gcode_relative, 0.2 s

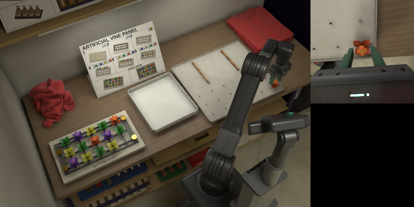R 310 -605 55, 1 0 -100, -11 -99 0, 44. Base. Camera -438 561 1520, 53 -30 -79, -55 -84 -5

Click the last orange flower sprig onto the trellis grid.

G91 G1 X-0.3 Y0.2 Z-9.1
